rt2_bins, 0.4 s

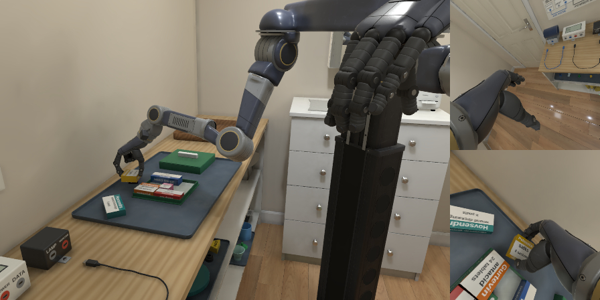R 488 -485 70, 1 -1 -100, 85 -52 1, 51, tips 15 13 125, 24 78 126, 7 79 125, -10 40 60, -21 40 54. L 383 389 460, 0 0 -100, -100 0 0, 96, tips 15 12 123, 21 -106 124, 4 -106 125, -12 -107 122, -28 -104 102. Base. Camera 701 631 542, -44 -83 -33, -88 47 0

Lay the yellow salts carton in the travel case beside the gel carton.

0 80 141 129 129 129 89 160 128 128 128 128 128 128 128 128 128 128 129 126 128 129 127 128 129 128 128 128 128 0 128 128 128 128 128 128 128 128 128 128 128 128 128 128 128 128 128 128
